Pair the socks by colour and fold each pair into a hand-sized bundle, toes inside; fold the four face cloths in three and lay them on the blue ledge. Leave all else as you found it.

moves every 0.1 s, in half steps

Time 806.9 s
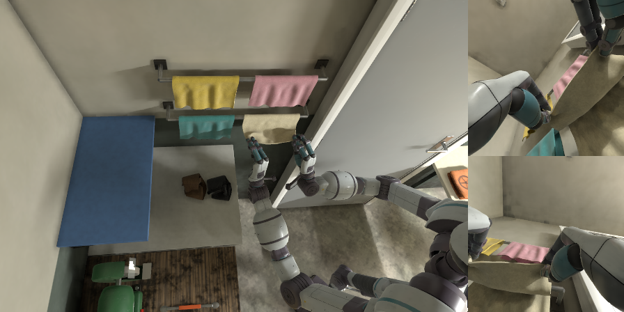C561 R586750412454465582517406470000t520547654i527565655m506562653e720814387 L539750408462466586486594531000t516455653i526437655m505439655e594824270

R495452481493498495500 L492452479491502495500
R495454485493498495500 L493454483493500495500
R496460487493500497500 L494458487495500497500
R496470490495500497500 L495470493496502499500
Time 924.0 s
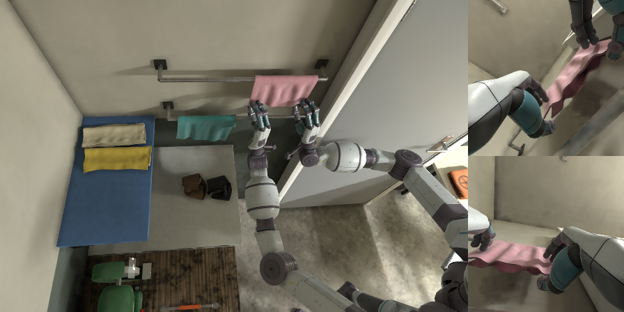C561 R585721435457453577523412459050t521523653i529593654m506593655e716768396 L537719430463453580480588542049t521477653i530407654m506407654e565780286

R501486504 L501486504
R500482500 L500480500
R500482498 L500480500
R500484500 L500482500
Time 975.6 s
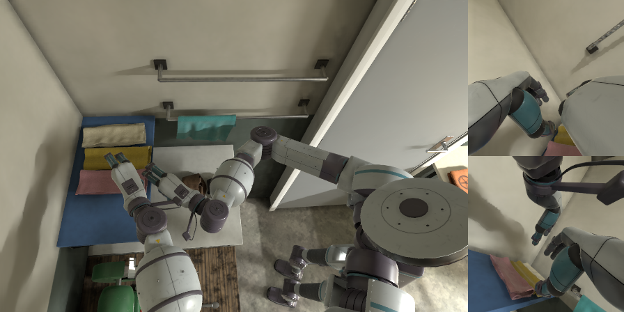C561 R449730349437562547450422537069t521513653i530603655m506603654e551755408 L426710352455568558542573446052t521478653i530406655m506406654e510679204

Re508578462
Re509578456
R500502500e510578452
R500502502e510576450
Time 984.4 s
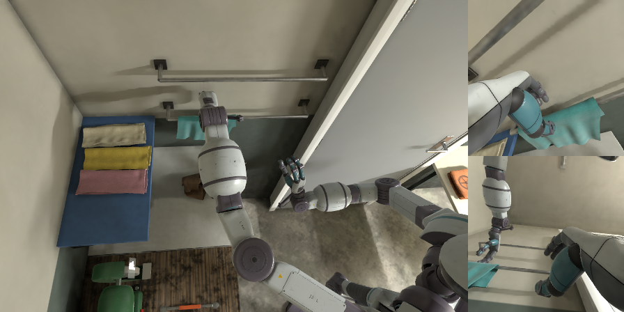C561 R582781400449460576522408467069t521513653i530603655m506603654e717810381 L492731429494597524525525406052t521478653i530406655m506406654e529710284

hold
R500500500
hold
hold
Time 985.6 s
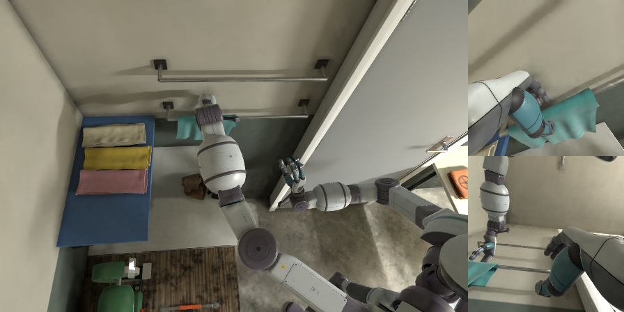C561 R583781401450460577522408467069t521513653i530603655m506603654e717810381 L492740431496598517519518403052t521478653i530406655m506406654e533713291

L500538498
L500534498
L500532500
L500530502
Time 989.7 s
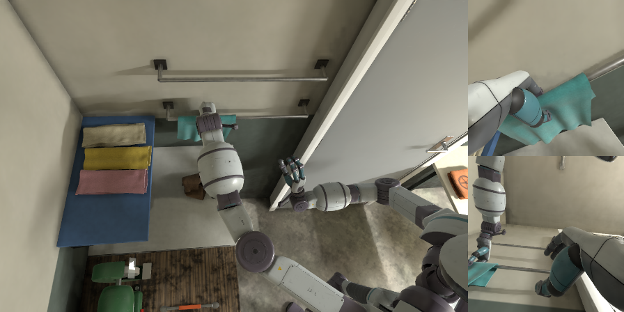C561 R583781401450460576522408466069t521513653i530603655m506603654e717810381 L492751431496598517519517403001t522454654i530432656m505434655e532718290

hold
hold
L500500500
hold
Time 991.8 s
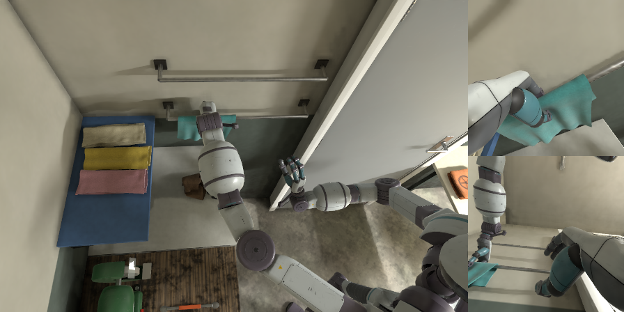C561 R583781401450460576522408466069t521513653i530603655m506603654e717810381 L492752432496598517519518403001t522454654i530433656m505434654e533719291

L521500503
L529500503
L537500504
L541500503e494492491
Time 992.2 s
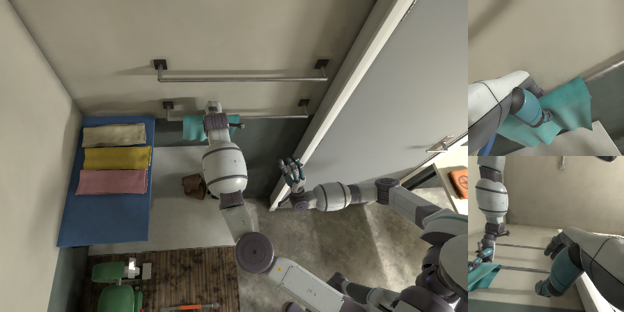C561 R583781401450460576522408466069t521513653i530603655m506603654e717810381 L499751433496598517519518403001t522454654i530433656m505434654e531719289

L543500503e494490491
L543500503
L541504503
L541500505
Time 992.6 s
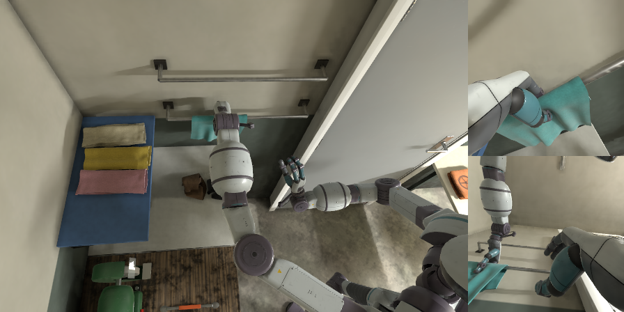C561 R583781401450460576522408466069t521513653i530603655m506603654e717810381 L507751433496598517519518403000t522454654i530433656m505434654e530717287

L541500505
L543500505
L543500503
L543500503
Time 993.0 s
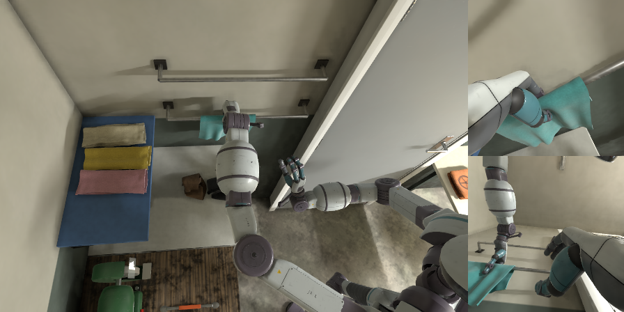C561 R583781401450460576522408466069t521513653i530603655m506603654e717810381 L517751434496598517519518403001t522454654i530433656m505434654e530717287

L543500503e500490500
L541500505e500490502
L537500504e500494502
L533502503
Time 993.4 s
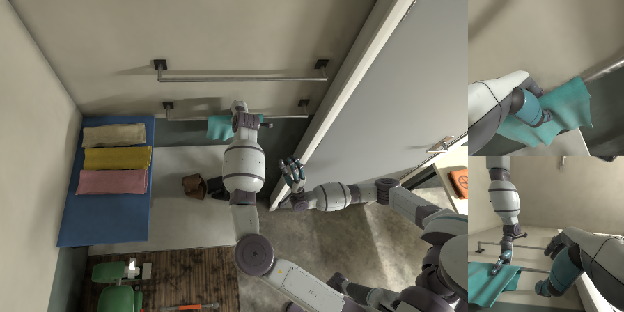C561 R583782401450460577522408467069t521513653i530603655m506603654e717810381 L525752435496598517519518403000t522454654i530433656m505434654e530716287

L523496502
L516500501
L508502501
hold
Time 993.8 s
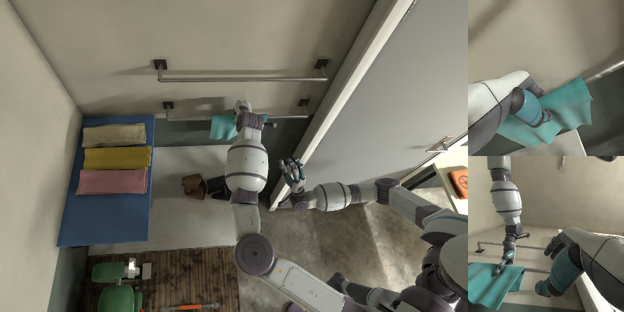C561 R583781401450460576522408466069t521513653i530603655m506603654e717810381 L528751435496598517519518403000t522454654i530433656m505434654e530715287

hold
hold
hold
hold
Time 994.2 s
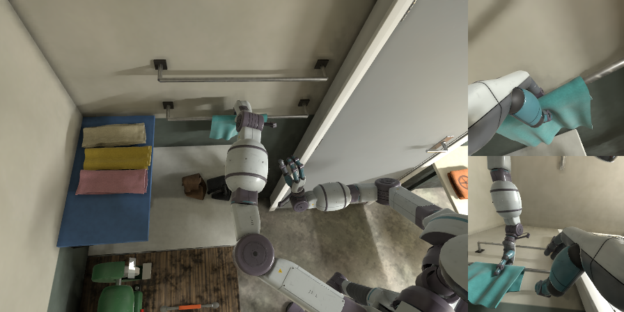C561 R583781401450460576522408466069t521513653i530603655m506603654e717810381 L528751435496598517519518403000t522454654i530433656m505434654e530715287

hold
hold
hold
hold
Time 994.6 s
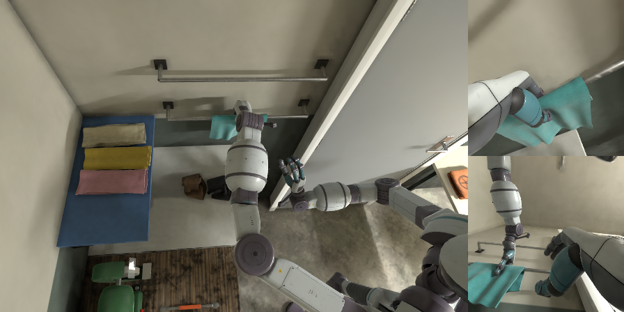C561 R583781401450460576522408466069t521513653i530603655m506603654e717810381 L528751435496598517519518403000t522454654i530433656m505434654e530715287

hold
hold
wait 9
L506500501
L514500502
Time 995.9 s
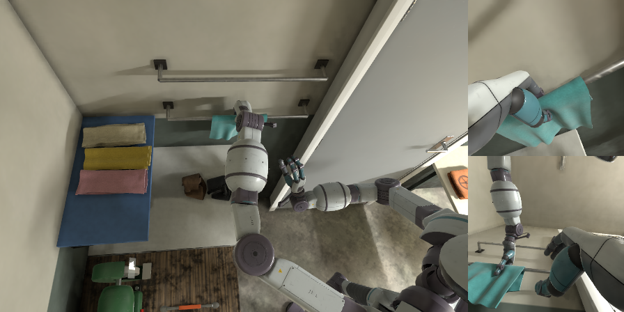C561 R583781401450460576522408466069t521513653i530603655m506603654e717810381 L528751435496598517519518403000t522454654i530433656m505434654e530715287

L523500502
L529500503
L535500504
L541500505
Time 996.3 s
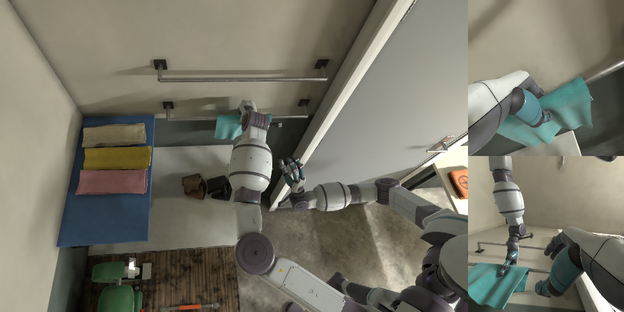C561 R583781401450460576522408466069t521513653i530603655m506603654e717810381 L534751436496598517519518403000t522454654i530433656m505434654e531715288

L545500505e505490507
L543500503
L543500503
L543504503
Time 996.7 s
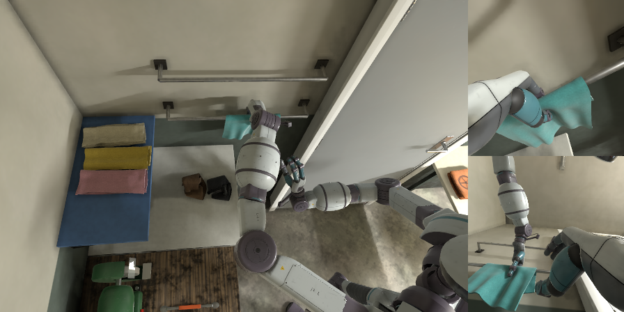C561 R583781401450460576522408466069t521513653i530603655m506603654e717810381 L543751437496598517519518404000t522454654i530433656m505434654e532713289

L543502505
L543500505
L545500505
L545500505e508490511
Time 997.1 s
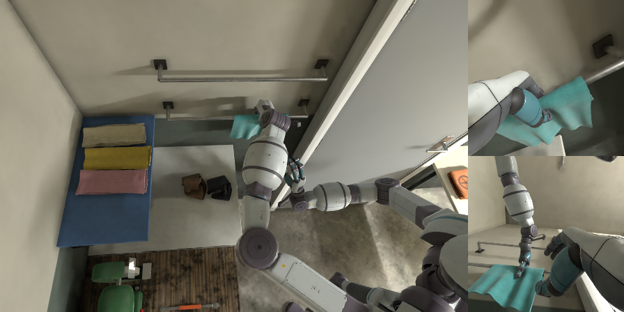C561 R583781401450460576522408466069t521513653i530603655m506603654e717810381 L552751438496598517519518403000t522454654i530433656m505434654e533713291

L543500505
L543500503
L543500503
L543500505
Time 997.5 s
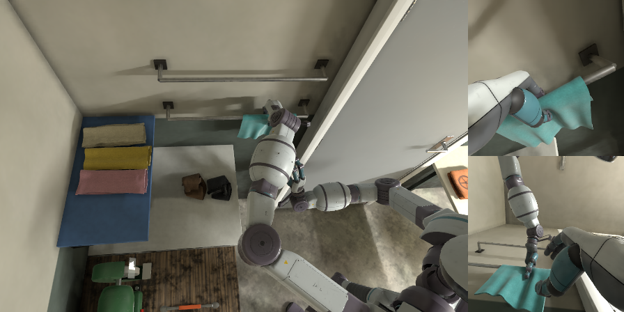C561 R583781401450460576522408466069t521513653i530603655m506603654e717810381 L561751438496598517519518404000t522454654i530433656m505434654e535712293

L539500506
L533500505
L525500502
L518500501
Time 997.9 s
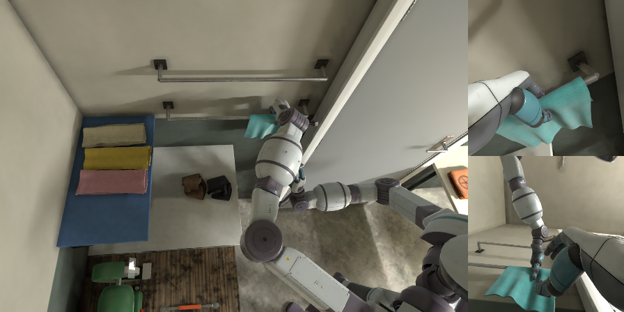C561 R583781401450460576522408466069t521513653i530603655m506603654e717810381 L569751439496598517519518404000t522454654i530433656m505434654e536712296

hold
hold
L500500500
hold
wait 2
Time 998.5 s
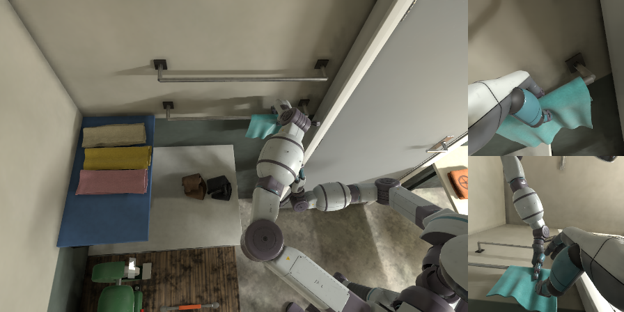C561 R583781401450460576522408466069t521513653i530603655m506603654e717810381 L570751439496598517519518403000t522454654i530433656m505434654e537712296

hold
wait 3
R499502508502502500500
R501504516502502502500
R503506528502502502500
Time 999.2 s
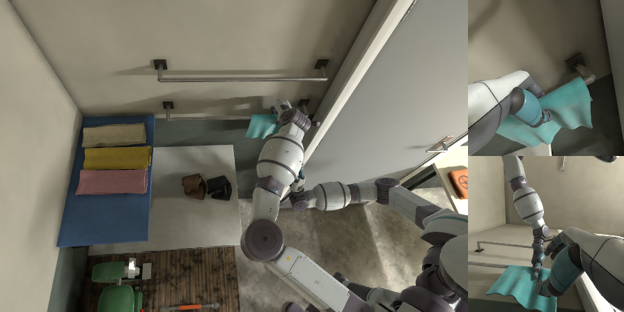C561 R583782403451459577522409465069t521513653i530603655m506603654e716810381 L570751439496598517519518403000t522454654i530433656m505434654e537712296

R504508534502502502500
R505508544502504502500
R504510550502504502500
R505510552505506503500
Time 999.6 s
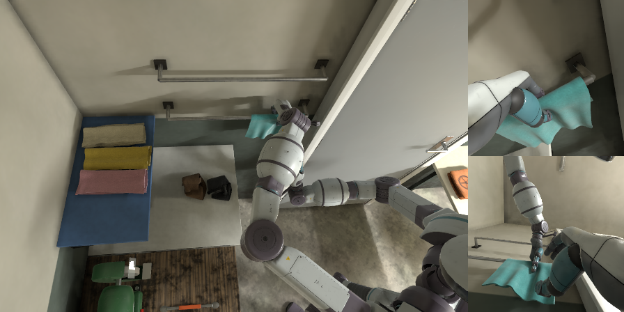C561 R584783411453457577523410463069t521513653i530603655m506603654e715808382 L570751439496598517519518403000t522454654i530433656m505434654e537712296

R504510550
R504510546502504502500
R505508540502504502500
R505506530
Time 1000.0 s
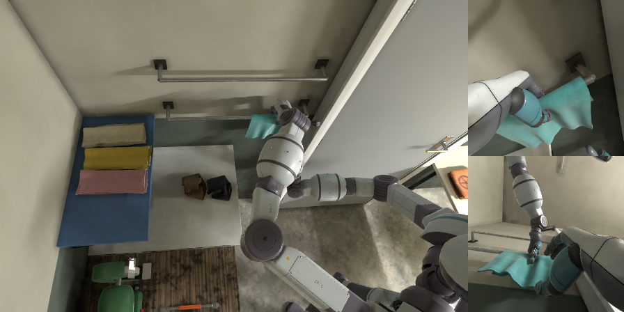C561 R585785421456453577523412460069t521513653i530603655m506603654e713807383 L570751439496598517519518403000t522454654i530433656m505434654e537712296

R501504520500502500500
R500502510500502500500
hold
hold
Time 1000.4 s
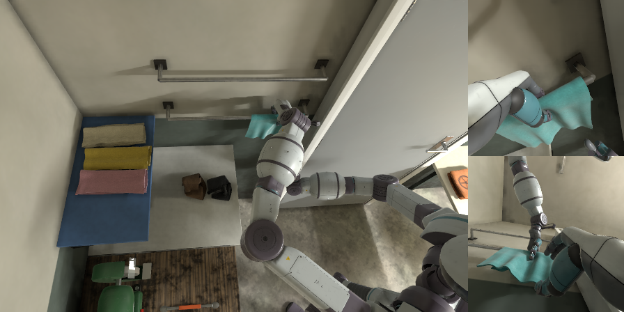C561 R585786424457453577523412459069t521513653i530603655m506603654e713807384 L570751439496598517519518403000t522454654i530433656m505434654e537712296

hold
hold
hold
hold
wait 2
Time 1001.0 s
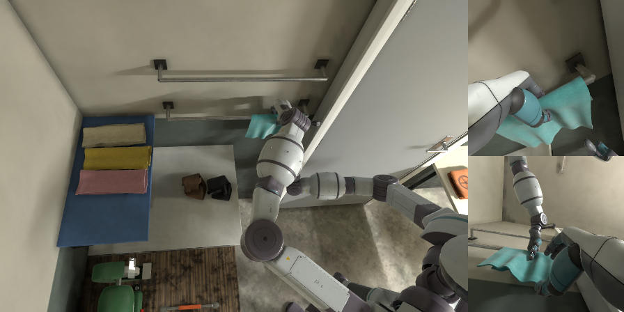C561 R585786424457453577523412459069t521513653i530603655m506603654e713807384 L570751439496598517519518403000t522454654i530433656m505434654e537712296

hold
hold
hold
R501498504t500498500i500502500m500502500
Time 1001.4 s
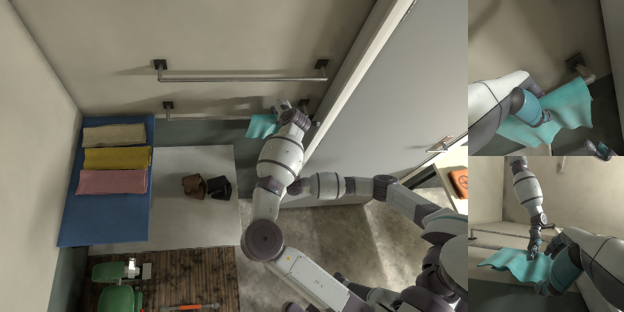C561 R585786424457453577523412459069t521513653i530603655m506603654e713807384 L570751439496598517519518403000t522454654i530433656m505434654e537712296

R501496508t500494500i500505500m500505500
R500492514t500492500i500508500m500508500
R501490518
R500488522
